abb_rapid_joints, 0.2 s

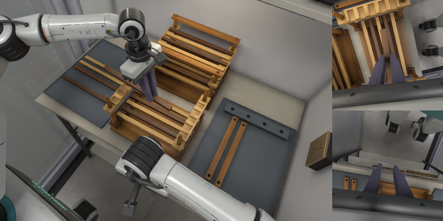R joints 110 42 -92 132 -72 88 82, 300 -132 186, 0 0 -100, -14 99 0, 31. L joints 107 16 -99 68 -65 83 -40, 540 27 220, -1 -21 -98, -100 3 0, 15. Torso joints 342. Base. Camera 199 -232 846, 44 26 -86, 56 -83 4
T_ROB_R: MoveAbsJ [109.8,41.8,-92.1,132.5,-71.9,88.0,82.4], vmax, fine, tool0;
T_ROB_R: g_MoveTo 30.8;
T_ROB_L: MoveAbsJ [107.3,15.6,-98.7,68.3,-65.4,83.4,-39.9], vmax, fine, tool0;
T_ROB_L: g_MoveTo 14.8;
Set_torso [341.6];
Set_base [0.0,0.0,0.0];

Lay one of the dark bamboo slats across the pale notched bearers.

T_ROB_R: MoveAbsJ [109.8,41.6,-92.2,132.3,-71.9,88.1,82.4], vmax, fine, tool0;
T_ROB_L: MoveAbsJ [107.3,15.7,-98.7,68.5,-65.4,83.3,-39.9], vmax, fine, tool0;
T_ROB_L: g_MoveTo 0.0;
Set_base [2.7,0.2,-2.2];
